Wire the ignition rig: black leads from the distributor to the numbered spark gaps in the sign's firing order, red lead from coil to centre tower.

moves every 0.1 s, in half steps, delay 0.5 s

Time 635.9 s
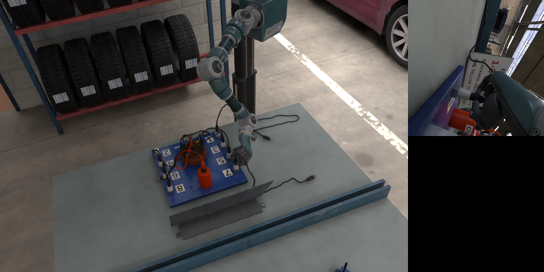C543 R509806532426541447555493417003t516534606i518558608m506545563r490543556l478542551e489717597

Rt501495500i499504500m500502505r500500502l500500504
Rt500499499i499500500m500501504r500500502
R498498500i500499500m500501504r500500502
Rm500501504r500500502l500500499
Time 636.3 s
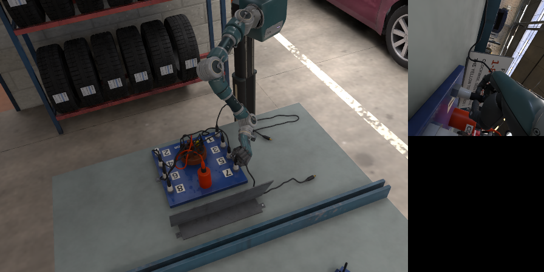C543 R509806532426541447555493417006t517532606i519562607m506543569r490541561l479540556e489717597

Rt500501500m500501504
Rm500501504r500499501
hold
Rm499502504
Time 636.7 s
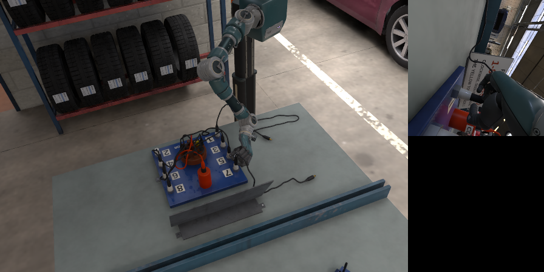C543 R509806532426541447555493417015t517526607i517568608m506543572r490541564l479539560e490717597

Rm499502504
hold
R505494503
R522486513
R547476515503500495500
R569466511509500487500m500500499
